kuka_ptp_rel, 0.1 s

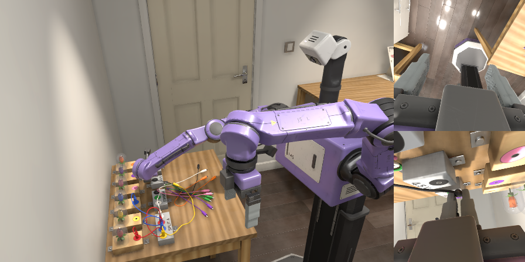R joints 90 12 40 26 -53 -110 -28, 645 -428 63, -17 -73 -66, 97 -22 -1, 10. L joints 158 16 19 73 14 -109 48, 531 249 381, 0 0 -100, 0 -100 0, 94. Torso joints 759. Base. Camera 798 718 882, -30 -83 -47, -93 36 -6

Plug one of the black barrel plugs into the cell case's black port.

R: PTP_REL {A1 1.31, A2 2.44, A3 2.46, A4 -0.21, A5 4.02, A6 0.06, A7 -0.40}
R: GRIP(0.0)
L: PTP_REL {A1 -0.08, A2 -0.02, A3 0.00, A4 -0.09, A5 0.02, A6 -0.03, A7 -0.01}
